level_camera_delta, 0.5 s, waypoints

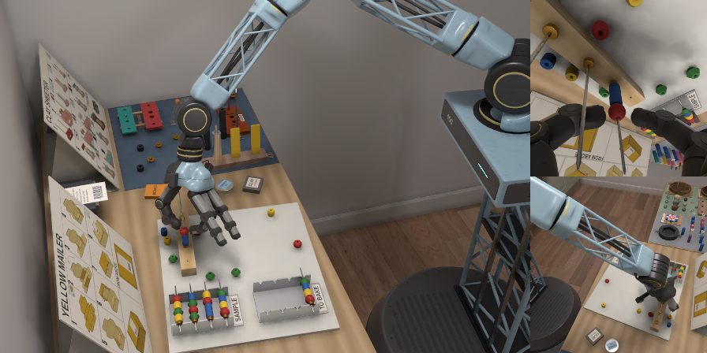R -191 1137 1183, -9 90 -42, 87 -14 -48, 28, tips 0 -27 158, 30 124 158, 0 24 160, -30 124 157. Camera 1228, 0 63 77, 100 0 0

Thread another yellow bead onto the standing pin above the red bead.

R500469500500500500501t500500500i500501499m500500500r500500500
